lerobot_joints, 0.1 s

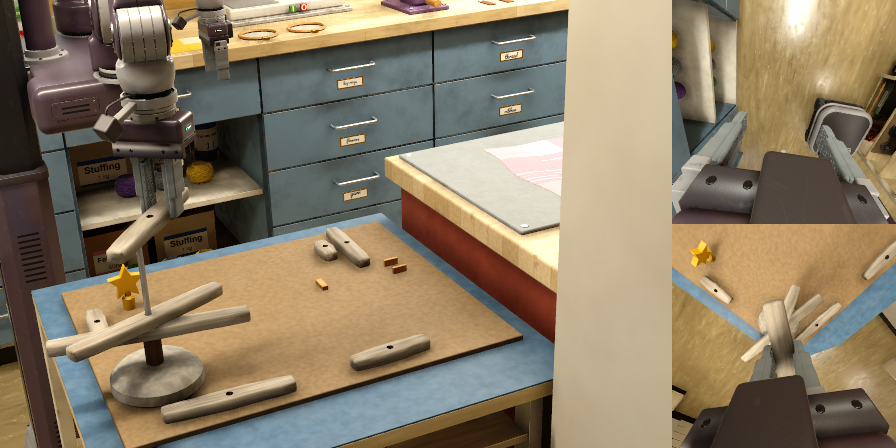R joints 99 26 28 79 -1 46 -151, -8 -624 260, -1 -1 -100, 79 -61 0, 26. L joints 43 50 20 76 0 34 -43, 398 503 130, 0 0 -100, 0 -100 0, 94. Torso joints 754. Base. Camera -249 -1812 737, 35 85 -40, 92 -40 -5
{"right_j1.pos": 98.8, "right_j2.pos": 26.0, "right_j3.pos": 28.4, "right_j4.pos": 79.1, "right_j5.pos": -0.7, "right_j6.pos": 46.1, "right_j7.pos": -150.8, "right_grip.pos": 28, "left_j1.pos": 42.9, "left_j2.pos": 50.3, "left_j3.pos": 20.0, "left_j4.pos": 76.3, "left_j5.pos": 0.0, "left_j6.pos": 33.5, "left_j7.pos": -42.9, "left_grip.pos": 100, "t1.pos": 754.4, "forward.pos": 0.0, "left.pos": 0.0, "turn_left.pos": 0.0}

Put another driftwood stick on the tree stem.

{"right_j1.pos": 100.5, "right_j2.pos": 24.3, "right_j3.pos": 29.2, "right_j4.pos": 81.1, "right_j5.pos": -0.7, "right_j6.pos": 44.9, "right_j7.pos": -152.6, "right_grip.pos": 0, "left_j1.pos": 43.0, "left_j2.pos": 50.3, "left_j3.pos": 20.0, "left_j4.pos": 76.3, "left_j5.pos": 0.0, "left_j6.pos": 33.5, "left_j7.pos": -43.0, "left_grip.pos": 100, "t1.pos": 754.4, "forward.pos": -0.1, "left.pos": 0.0, "turn_left.pos": 0.0}
